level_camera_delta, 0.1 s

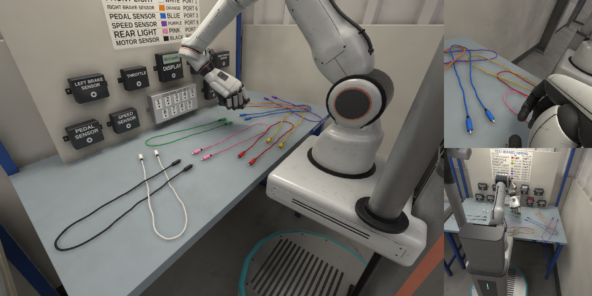R 43 347 913, 13 96 25, 87 1 -48, 15, tips 25 41 154, 25 92 156, 9 61 105, -15 57 94, -30 56 85. Base. Camera 422, -1 52 86, 100 2 0

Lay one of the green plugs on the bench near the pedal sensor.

R480534499519509489500t500500500i500500500m500500499r500500500l500500500
